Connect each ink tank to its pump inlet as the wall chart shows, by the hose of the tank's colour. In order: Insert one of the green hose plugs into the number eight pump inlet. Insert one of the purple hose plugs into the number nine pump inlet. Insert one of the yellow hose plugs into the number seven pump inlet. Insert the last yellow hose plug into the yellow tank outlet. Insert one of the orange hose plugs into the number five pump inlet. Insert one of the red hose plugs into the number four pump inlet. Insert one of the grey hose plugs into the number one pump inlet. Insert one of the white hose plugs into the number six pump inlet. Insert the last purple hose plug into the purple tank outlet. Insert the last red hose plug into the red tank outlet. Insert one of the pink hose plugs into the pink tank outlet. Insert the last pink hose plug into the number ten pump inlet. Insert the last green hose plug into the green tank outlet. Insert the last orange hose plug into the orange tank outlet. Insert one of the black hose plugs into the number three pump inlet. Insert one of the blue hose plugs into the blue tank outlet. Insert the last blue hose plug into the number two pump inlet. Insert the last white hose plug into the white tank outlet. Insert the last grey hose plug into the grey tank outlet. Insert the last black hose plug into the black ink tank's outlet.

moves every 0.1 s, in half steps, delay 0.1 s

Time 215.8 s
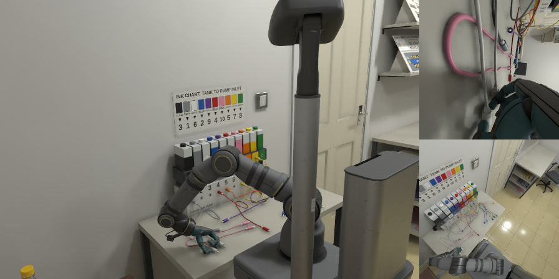C516 R491676498550572452570500572011t515523590i515556592m505537562e505585486

hold
Rt500502501i500497500
Rt500504501i500495500
Rt500504500i500495500
Rt500503500i501495500
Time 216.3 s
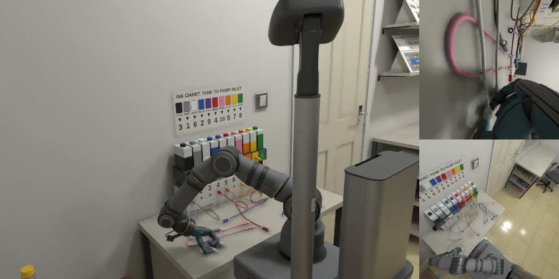C516 R491676498550572452570500572009t515524591i515554592m505537562e505585486

Rt500502500i501495500
Rt500502500i501495500
Rt500500498i500498498
Rt501506496i501493495m500500498
Rt501511494i502489493m500500497
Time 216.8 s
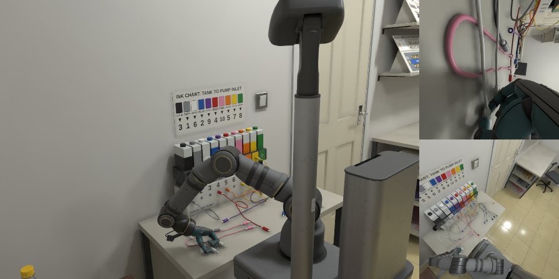C516 R491676498549572452570500572004t515526590i515549592m505537562e505585486

Rt501508496i502493496
Rt500504498i500496498m500500497
hold
Rm500500497
Rt500506499i501494498
